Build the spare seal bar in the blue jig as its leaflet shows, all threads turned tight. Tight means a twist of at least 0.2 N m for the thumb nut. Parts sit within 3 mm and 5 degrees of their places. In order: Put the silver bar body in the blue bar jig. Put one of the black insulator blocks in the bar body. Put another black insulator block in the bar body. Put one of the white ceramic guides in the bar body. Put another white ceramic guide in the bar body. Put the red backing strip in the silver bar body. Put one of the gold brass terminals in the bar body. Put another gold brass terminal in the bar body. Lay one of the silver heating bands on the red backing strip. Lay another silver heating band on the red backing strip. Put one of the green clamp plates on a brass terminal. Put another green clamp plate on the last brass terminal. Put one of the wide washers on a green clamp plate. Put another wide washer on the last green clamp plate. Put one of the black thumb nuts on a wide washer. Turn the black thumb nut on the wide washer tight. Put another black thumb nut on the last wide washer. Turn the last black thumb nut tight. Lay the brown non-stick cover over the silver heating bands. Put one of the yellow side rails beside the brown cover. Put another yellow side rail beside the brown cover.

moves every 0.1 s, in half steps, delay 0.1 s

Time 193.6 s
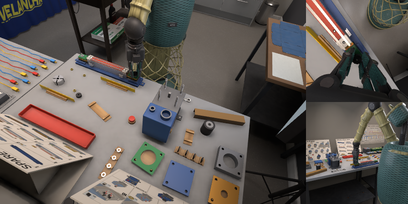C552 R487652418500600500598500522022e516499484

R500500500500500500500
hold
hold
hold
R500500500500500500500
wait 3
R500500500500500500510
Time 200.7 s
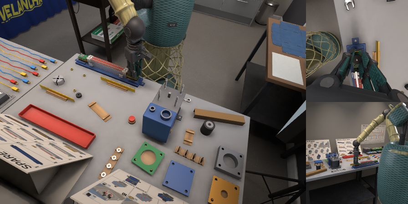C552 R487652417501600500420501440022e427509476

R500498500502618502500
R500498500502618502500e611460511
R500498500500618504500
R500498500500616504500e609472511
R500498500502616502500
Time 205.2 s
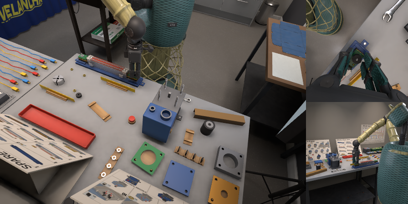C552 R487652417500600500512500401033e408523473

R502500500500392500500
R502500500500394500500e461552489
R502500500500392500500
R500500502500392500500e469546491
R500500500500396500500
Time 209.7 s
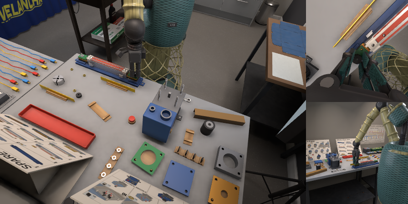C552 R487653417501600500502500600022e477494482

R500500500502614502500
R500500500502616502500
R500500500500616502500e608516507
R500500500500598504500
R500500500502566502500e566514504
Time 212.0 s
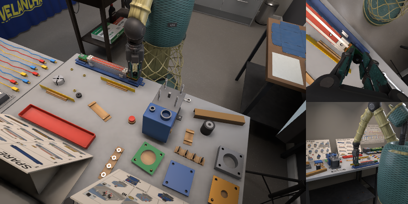C552 R487652417500600500600500508033e516499484

hold
R502494502
R500482502
R488462495500492500504
R467440485500476500500
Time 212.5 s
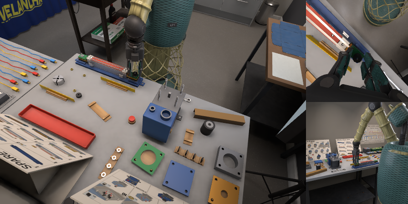C552 R487650418500600500600500508035e518499486

R442438475500452500500
R417454463500426500500e380472498
R405474456502410500500
R407488456502406500500
R417498459500406500500
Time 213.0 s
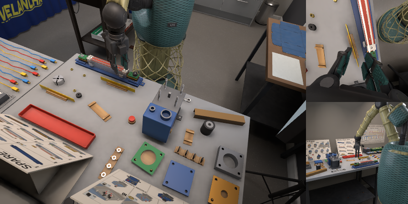C552 R467637409500600500576500565039e494492488

R423504463500404500500e357510482
R421510463500404500500e357518484
R421516463500404500500e363526484
R423520461500404502500e367536485
R423526461498406502500e367546485
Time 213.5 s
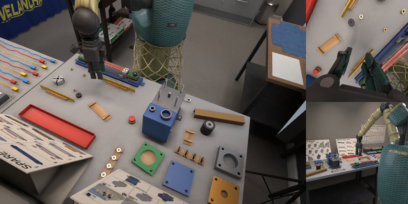C552 R445640398501600500495500600039e455496483

R419538461498408500500e369556481
R417552461500412500500e376568475
R431560466500426502500e400568471
R452560476500452502500
R477542488500474502500
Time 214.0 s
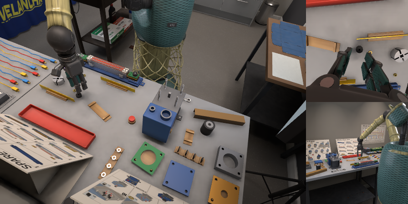C552 R424653388500600500426500568039e420512478

R496518496
R502502500
hold
hold
R502502500
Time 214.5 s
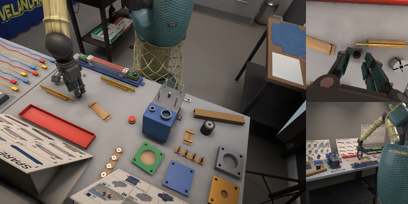C552 R422657387499600500422499562039e417517474

R502506502498500498500
R502508502
R502510502
R502510500
R502510500
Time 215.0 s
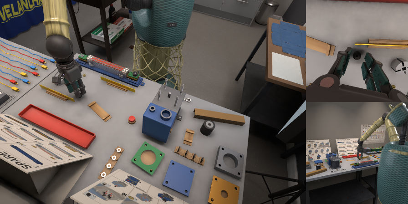C552 R422659387501600500422501562039e416517474

R502510502
R500512502
R500512500
R502510500
R502508500
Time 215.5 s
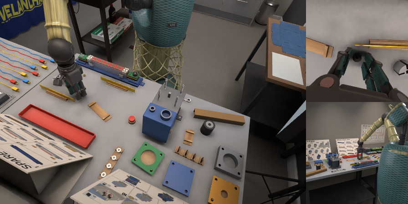C552 R422662387500600500422501562039e416519472

R502510500
R500510500
hold
hold
R502498502
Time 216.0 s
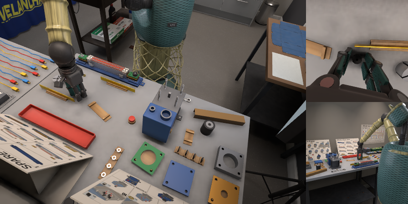C552 R422665387500600500422501562039e416520470

hold
hold
R502498500500500500461
hold
hold
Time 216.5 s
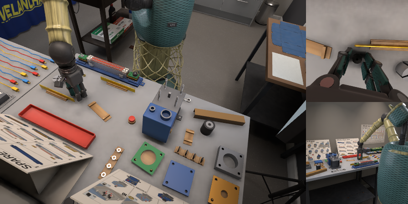C552 R422664388501600499422501562031e416520471

R500500500
hold
hold
R502478500e497492514
R502456504500498500500e496482528
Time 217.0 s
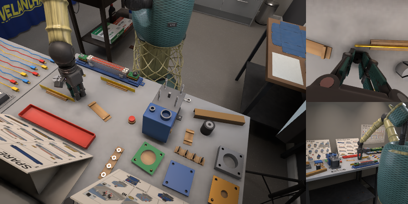C552 R422664387501600500422501562022e416520470

R498440520500490502500e490474547
R495436540500478502500e480472567
R488436565502458500500
R485442585502440500500
R487458581502438500500e497462582
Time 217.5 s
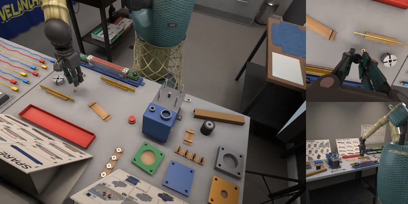C552 R420648398500600499409500542022e411513487

R490472569502444500500e573436536
R495478558502448502500e613428514
R497480560502448502500e616438508
R492480566502446502500e606450509
R486484565502444500500e593460510
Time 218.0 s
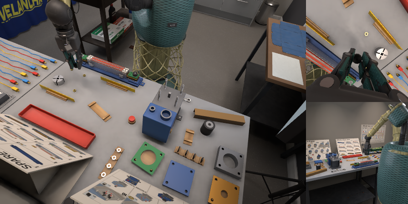C552 R418641416500600499401500490022e427498499

R484494567502442500500e585466511
R488496571502440500500e581472511
R491494578502440500500e577476511
R491506586500440500500e563482509
R488522589500442500500e544488508
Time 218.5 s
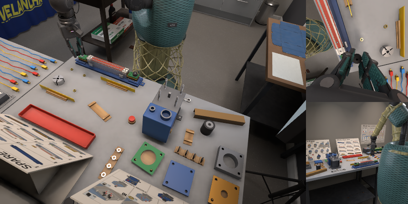C552 R414639436500600499421500439022e450489503

R490532571502456502500e512496501
R496536548502474502500e488504495
R498526524502488500500e487506491
Re494502496
hold
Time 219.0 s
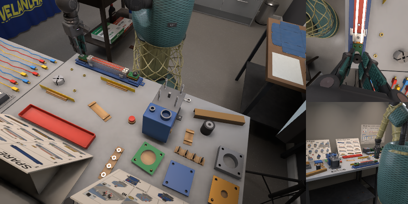C552 R413647450500600499441500419022e452489504

hold
R502500500
R502504500
R502508502
R502508500
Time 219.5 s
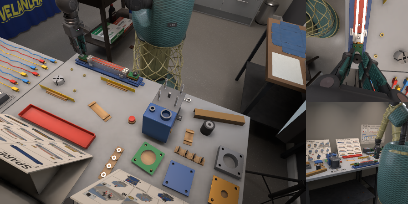C552 R413647450500600500441500419022e452489503

R502506500
R502506500
R502506500
R502506500
R500508500
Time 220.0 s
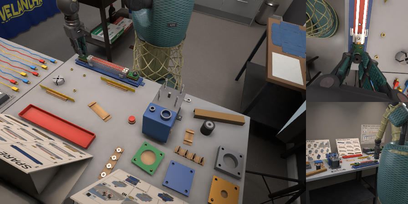C552 R413650450500600500441500419022e451489502

R500510500
R500510500
R500506500
R502502500
hold
hold
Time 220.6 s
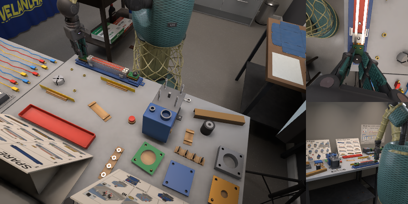C552 R413652450500600500441500419022e449490500

R502500500500548500500
R502500500500596500500
R502500500500614502500e581508441
R502500500500616502500
R502500500502616500500
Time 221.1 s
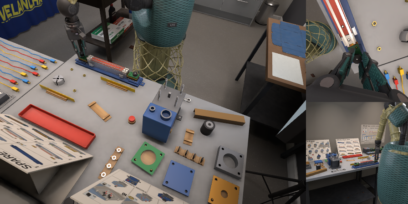C552 R413652450500600499407500464022e459491493

R500500500502614500500
R500500500502614502500e590530427
R500500502500614502500e593538424
R502500500500614500500
R500500500502616500500
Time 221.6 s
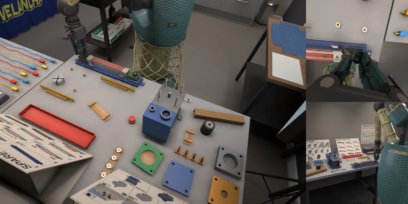C552 R413652450500600499425501566022e481497475

R500500500502614500500e589560423
R502500500500614500500
R502500500500614502500e576568434
R502500500502614500500
R502500500500614500500e559572441
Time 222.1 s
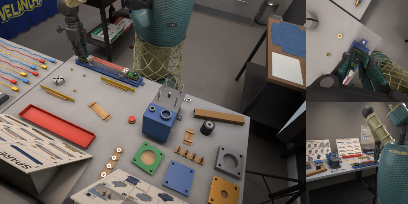C552 R413652450500600499525501597022e502513456

R502500500500614500500
R502500500500612500500e546568454
R502500500500610500500
R502500500500610500500e535562463
R502500500500610500500
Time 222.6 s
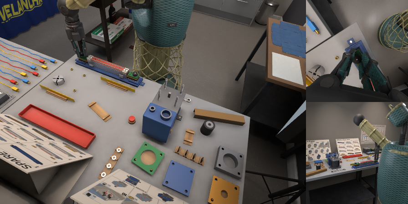C552 R413652450500600499597500524022e516531443

R502500500500606500500e527558468
R502500500500604500500
R502500500500604500500e520552476
R502500500500604500500
R502500500500604500500e516550479
